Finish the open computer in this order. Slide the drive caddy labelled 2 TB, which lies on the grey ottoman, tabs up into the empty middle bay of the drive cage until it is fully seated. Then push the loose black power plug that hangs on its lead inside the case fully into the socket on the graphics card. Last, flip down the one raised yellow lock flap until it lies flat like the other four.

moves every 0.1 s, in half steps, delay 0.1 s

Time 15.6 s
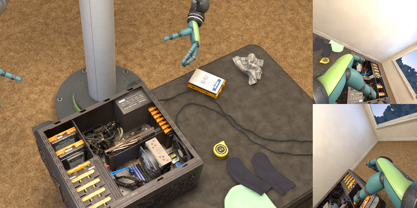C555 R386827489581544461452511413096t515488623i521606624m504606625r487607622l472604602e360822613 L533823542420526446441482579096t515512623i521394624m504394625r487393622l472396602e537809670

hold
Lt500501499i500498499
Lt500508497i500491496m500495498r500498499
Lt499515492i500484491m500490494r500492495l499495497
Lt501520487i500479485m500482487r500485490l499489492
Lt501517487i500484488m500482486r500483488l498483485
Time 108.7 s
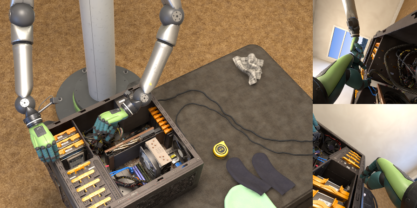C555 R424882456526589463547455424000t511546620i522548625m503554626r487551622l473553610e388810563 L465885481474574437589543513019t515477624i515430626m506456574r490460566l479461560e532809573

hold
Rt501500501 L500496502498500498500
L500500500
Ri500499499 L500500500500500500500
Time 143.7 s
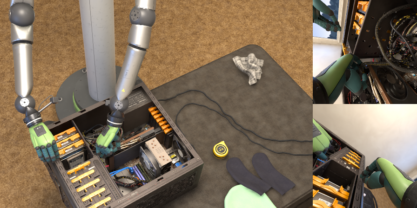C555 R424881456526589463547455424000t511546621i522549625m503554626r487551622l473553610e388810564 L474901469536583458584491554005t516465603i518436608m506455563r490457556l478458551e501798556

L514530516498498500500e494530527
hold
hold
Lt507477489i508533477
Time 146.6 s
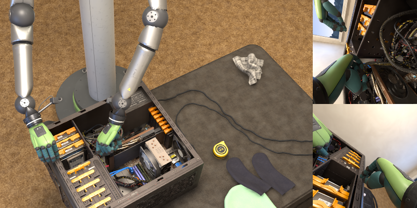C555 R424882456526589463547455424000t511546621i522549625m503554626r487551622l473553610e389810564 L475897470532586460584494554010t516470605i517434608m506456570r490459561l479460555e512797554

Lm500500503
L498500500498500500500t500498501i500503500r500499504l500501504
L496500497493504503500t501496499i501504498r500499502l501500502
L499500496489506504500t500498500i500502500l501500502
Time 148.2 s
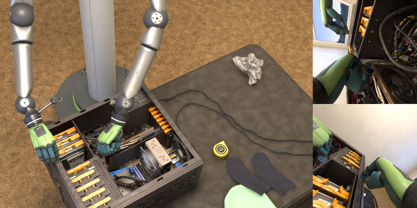C555 R424882456526589463547455424000t511546621i522549625m503554626r487551622l473553610e389810564 L474897467526582449587503549000t518462606i519447608m506457574r490460566l479461560e512803560

Lt500496500i500502500
Lt500496500
Lt500497498i500504498m500500499r500500499l500500499
Lt501492495i502509495m500500497r500500497l501500497
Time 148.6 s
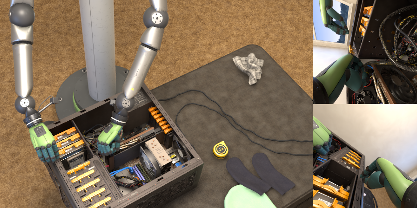C555 R424882456526589463547455424000t511546621i522549625m503554626r487551622l473553610e389810564 L474897467526582449587503549000t517459607i519448608m506457574r490460566l478461560e512803560

Lt502488492i503513492
Lt502487491i503513491m500500497r500500497l501499497
Lt502485490i503514490m500500497r500500497l501500497
Lm500500497r500500497l500500498
Lm500500497r500500497l500500498
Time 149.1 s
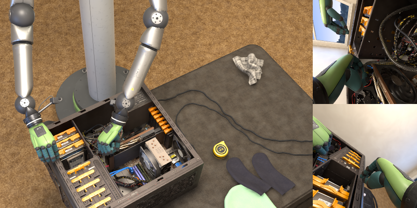C555 R424882456526589463547455424000t511546621i522549625m503554626r487551622l473553610e389810564 L474897467526582449587503549000t518459606i519449607m507456568r490460561l479461555e512803560

L498502502m500500497r500500497l500500498
L495506505m500500497l500499498
L497508506t502488493i502511493m500500497r500499497l500499498
L501512506t502486491i503513491m500500497l500499498
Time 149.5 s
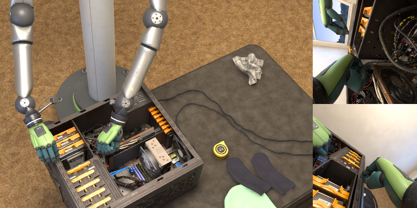C555 R424882456526589463547455424000t511546621i522549625m503554626r487551622l473553610e389810564 L474897468526582449587503549000t517459606i520449607m507456565r491460557l479460552e512803561

L501514504t502485490i503514490
L503518507500500500500m500499498r499499499l500499499
L505520509i503514491
L505522509r499498499
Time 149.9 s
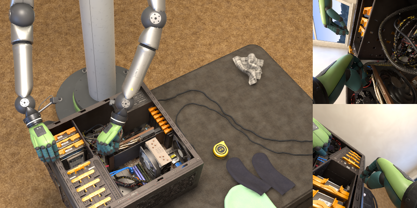C555 R424882456526589463547455424000t511546621i522549625m503554626r487551622l473553610e389810564 L473898468525582449587504549000t517459606i519449607m507455562r490459556l478459551e510804561

hold
L503516509
Lr500499500
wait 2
L503508507
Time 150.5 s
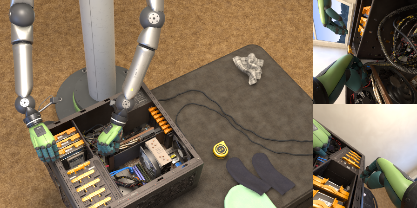C555 R424882456526589463547455424000t511546621i522549625m503554626r487551622l473553610e389810564 L474899468525582449587504549000t517459606i519449607m507455562r490457556l478458551e509804561

L503500507
L502490502
L500478498t503485490
L502464500500500500500i503515489
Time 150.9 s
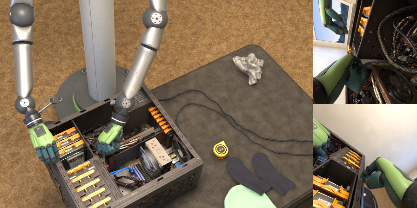C555 R424882456526589463547455424000t511546621i522549625m503554626r487551622l473553610e389810564 L474897468526582450587503549000t517458607i519449608m507455562r490457556l478458551e514803560

L507452507504498501500i503514490m500500501
L514440512508496499500t501494497i501505495m500500503r500501502l500501501e580442470
L519430521510496500500t499511502i498486501m500501506r500501504l501502505
L527428533510494502500t498524502i496473501m500501509r500503507l501502507
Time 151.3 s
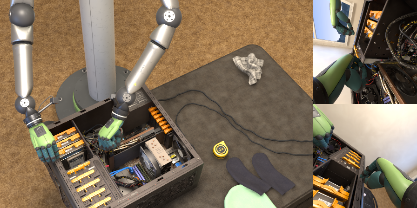C555 R424882456526589463547455424000t511546621i522549625m503554626r487551622l473553610e389810564 L477883470527584453586501551000t517459606i519447607m507456565r490458558l478460552e531793556

L532432540510494504500t498524503i497474502m500501508r500502507l501501506
L532438542508496503500t499517501m499500506r500501505
L529446537506498503500t500507499r500500502l500500502
L525454532506498503500r500500502
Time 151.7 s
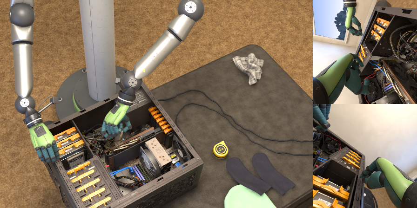C555 R424882456526589463547455424000t511546621i522549625m503554626r487551622l473553610e389810563 L482871478526587458584500554030t515484609i516421609m506457574r490460565l479461558e548783558

L522462528
L517470521504498501500t500501500e530470505
L512478514
L505486507
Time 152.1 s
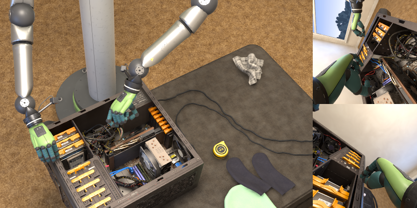C555 R424882456526589463547455424000t511546621i522549625m503554626r487551622l473553610e389810564 L487863484526588461584500555032t516485608i516421609m506457574r490460566l479461559e555777559

hold
L500500500
hold
Rt501499499
Rt512502499i502514503m500503501r500501500
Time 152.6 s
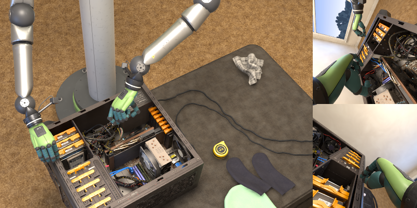C555 R424882456526589463547455424000t511546621i522549625m503554626r487551622l473553610e389810564 L487862485526588461584500555032t516486608i516421609m506457574r490460566l479461559e556777559

Rt534515491i505544503m499527506r499511504l497505501
Rt545529478i506573489m499565500r495549504l489525501
Rt536540465i505572474m501581484r495576489l485546493
Rt511543460i500550470m502564474r497575473l491555480
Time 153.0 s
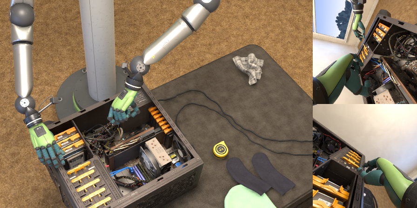C555 R424882456526589463547455424029t557573601i529618619m503616628r483599626l462579610e389810564 L487862485526588461584500555032t516486608i516421609m506457574r490460566l479461559e556777559

Rt500529472i499525479m502536475r500542476l497540479
Rt498515484i498506494m501509492l499516490
Rt500503497i499500500m500494505l499506495
Rt499492510i501491508m500446522r501476514l501493505
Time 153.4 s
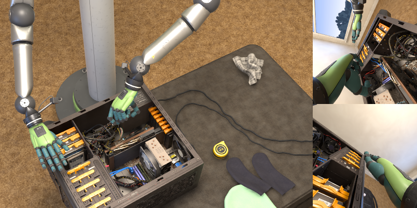C555 R424882456526589463547455424025t558602573i527637604m504646609r483640602l458617592e389810564 L487862485526588461584500555032t516486608i516421609m506457574r490460566l479461559e556777559

Rt491484517i502481513m501403497r505422512l508456513
Rt480480518i502481513m501408455r507401472l517424491
Rt478485510i501483509m499448441r505430444l517434459
Rt485491506i500492503m500488463r502476447l515469452
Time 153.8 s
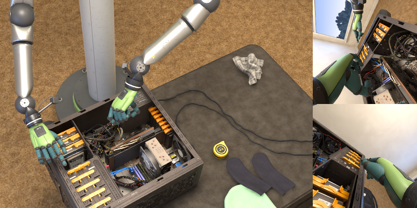C555 R424882456526589463547455424000t539582594i529612621m505540580r490539583l474541584e389810563 L487862485526588461584500555032t516486608i516421609m506457574r490460566l479461559e556777559

Rt494498500i500494501
Rt499498500i500502498m500500494l501500494
Ri501504497m500501495l500500498 L502500502
R508504503504506503500t500499500i501505497l500500498 L513494510502500502500
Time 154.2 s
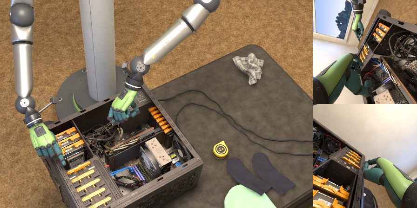C555 R424882456526589463547455424000t533578595i528605624m505540565r490537559l478537557e389810564 L487862485526588461584500555032t516486608i516421609m506457574r490460566l479461559e556777559

R517504505508510503500i501504497 L522490516
R521504505508512503500i500504497l500501499 L524488516502500500500
R521504505508512503500i500504497 L520490515502500500500
R521506507508512503500i500504497 L520492515502500502500
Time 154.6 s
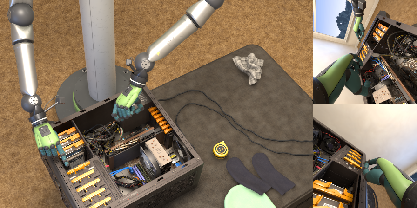C555 R428883458520592467541461418000t533578595i528606624m505540564r490537559l478538555e387810565 L492860488525589462584500555032t516486608i516421609m506457574r490460566l479461559e561774562

R523502506506512503500i501504497 L518494515
R525502506506512501500i501504497 L514494512502500500500
R523504506506512501500i501504497e538516516 L511494510
R519506505508512503500i501504497e542512515 L511496508
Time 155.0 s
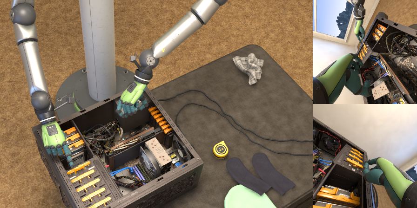C555 R433884459516594469535465413000t533578595i528606624m505540564r490537559l478538555e391812567 L495858491525590463584500555032t516486608i516421609m506457574r490460566l479461559e564773565

R519508505507514505500i500504497e554512517 L511496508502500500500
R527510508511518506500i500504497e568508517 L513494510
R533512511513518506500i500504497e571500511 L513494508
R533512509511518508500i501504497e564492502 L507496505
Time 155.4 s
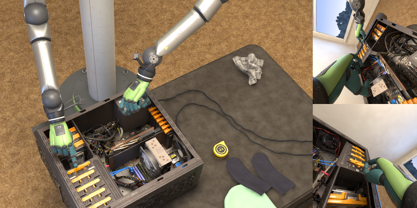C555 R439886461510596475525474407000t533578595i528606624m505540564r490537559l478538555e404814570 L498857493524590464584499555032t516486608i516421609m506457574r490460566l479461559e567771567

R527514506509516506500i501504497e550486494
R524512502508514503500i501504497e541480484 L500500500
R522512502508512503500i501504497e531478481
R520512503508508503500i500504497e521480481
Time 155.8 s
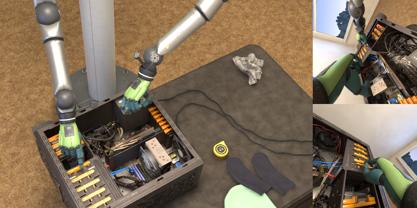C555 R444889462505598481515480403000t533578595i529607624m505540564r490537559l478538555e413810567 L498857493524590464584499555032t516486608i516421609m506457574r490460566l479461559e567771567

R514504500504506503500i500504497e515484484
R506502499i500503497
L500500500500500502500
Ri500502498
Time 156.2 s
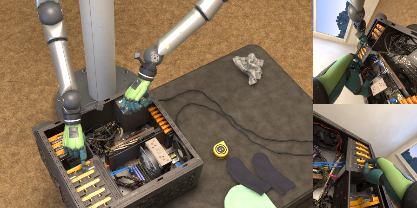C555 R446889462503598482512482402000t533578595i528608622m505540564r490537559l478538555e415808565 L498857493524590464584500555032t516486608i516421609m506457574r490460566l479461559e567771567

hold
R498500502
R493500505498500502500
R491500509i500499500 L500500500
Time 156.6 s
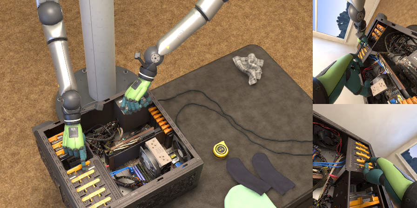C555 R446889462503598482512482402000t533578595i529610621m505540564r490537559l478538555e415809567 L498857493524590463584500555032t516486608i516421609m506457574r490460566l479461559e567771567

R490498511e485518518
R490500511e481518517
R492502511e484514514
R494504511e486512512
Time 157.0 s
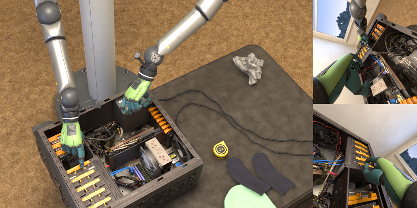C555 R444889465503598482512481403000t533578595i529610621m505540564r490537559l478538555e411813570 L498857493524590464584500555032t516486608i516421609m506457574r490460566l479461559e567771567

R495502507e487508508
R495504507e487506506
R497504506e489504502
R497504504e490502500
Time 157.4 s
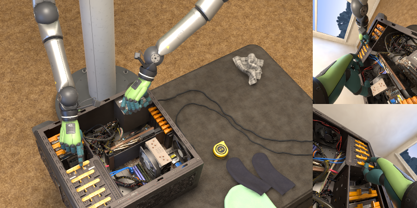C555 R443890466503598481512481403000t533578595i529610621m505540564r490537559l478538555e409814572 L498857493524590464584500555032t516486608i516421609m506457574r490460566l479461559e567771567

R498502502
Ri500499501
hold
Ri500498501
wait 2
R500502500i499498501
R500506502
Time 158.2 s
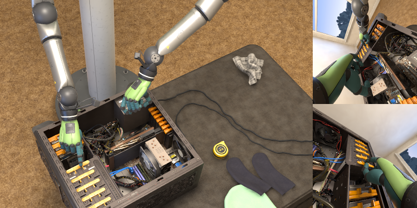C555 R443890466503598481512481403000t533578595i529611621m505540564r490537559l478538555e408814572 L498857493524590463584500555032t516486608i516421609m506457574r490460566l479461559e567771567

R498508502i499497501
R496508501i499497501
R494510499
R492510499i499496502
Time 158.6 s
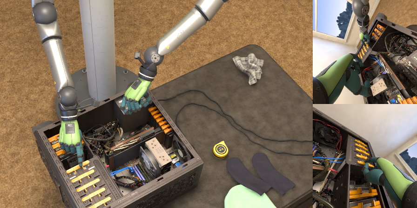C555 R442891466503598480513480403000t533578595i530612620m505540564r490537559l478538555e408814571 L498857493524590463584500555032t516486608i516421609m506457574r490460566l479461559e567771567

R490510500i498495502
R490510500i498494502
R490510500i497494502
R488510500504502503500i496493502
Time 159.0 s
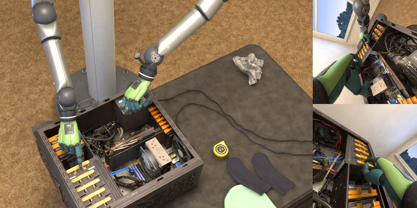C555 R442891466504598480513480403000t533578595i531612620m505540564r490537559l478538555e407814571 L498857493524590463584500555032t516486608i516421609m506457574r490460566l479461559e567771567

R486512502
R486512502i495493503
R484512501
R486514502i494493503
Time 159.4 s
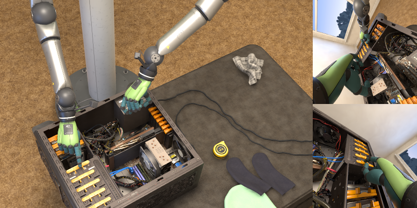C555 R441891465504598479514479403000t533578595i533612620m505540564r490537559l478538555e407814571 L498857493524590463584500555032t516486608i516421609m506457574r490460566l479461559e567771567

Ri493491504
hold
Ri492491504
Ri492491503
Ri491491503
Ri491491503
Ri490490503
R485514504
R481516503i490489504
R479516503i490489504
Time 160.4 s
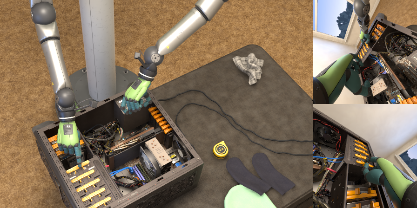C555 R441891465504598479514478403000t533578595i531611621m505540564r490537559l478538555e407814570 L498857493524590463584500555032t516486608i516421609m506457574r490460566l479461559e567771567

R477516502i489489504
R475516502
R473518502i488488503
R471518501
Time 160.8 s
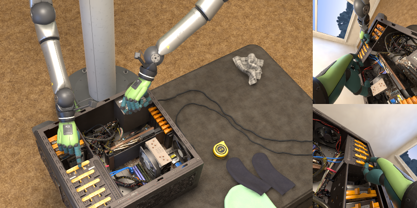C555 R441891465504598478515478404000t533578595i531611621m505540564r490537559l478538555e406814570 L498857493524590463584500555032t516486608i516421609m506457574r490460566l479461559e567771567

R469516501
R469516501i487488504
R471518501
hold
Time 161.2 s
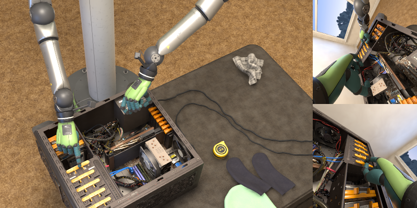C555 R440891465504598478516478404000t533578595i533610621m505540564r490537559l478538555e405814570 L498857493524590463584500555032t516486608i516421609m506457574r490460566l479461559e567771567

hold
Ri485487504
hold
Ri484487504
R471518503
Ri484487503
Ri483487503
R469518501
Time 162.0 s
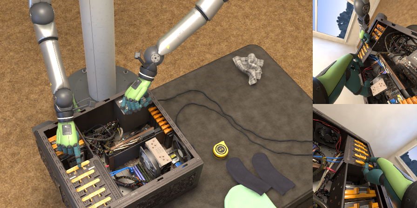C555 R440891465505597478516478404000t533578595i532610621m505540564r490537559l478538555e405814570 L498857493524590463584500555032t516486608i516421609m506457574r490460566l479461559e567771567

hold
R465518501i482487503
R465518501
R464520500i481486503
hold
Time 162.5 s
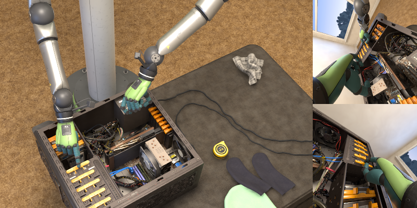C555 R439891464504597478517478404000t533578595i529609622m505540564r490537559l478538555e405814570 L498857493524590463584500555032t516486608i516421609m506457574r490460566l479461559e567771567

R465518501
Ri499494501
R498506502i508505500 L500500500
R502500500i513510498
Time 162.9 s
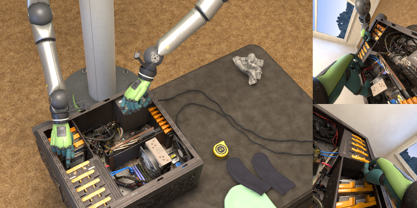C555 R435894465502598481513481403000t533578595i514598624m505540564r490537559l478538555e404813569 L498857493524590463584500555032t516486608i516421609m506457574r490460566l479461559e567771567

R500506502i512510498 L500500500
Ri508504499
Ri506505498
hold
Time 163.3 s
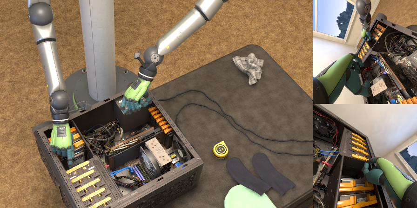C555 R434895465502598482512481402000t533578595i526603624m505540564r490537559l478538555e405813569 L498857493524590464584500555032t516486608i516421609m506457574r490460566l479461559e567771567

Ri505507498
R505496497i506508497
R502490500498498500500i506509497
R500482502e479512515
R502470502i505510496e471512514
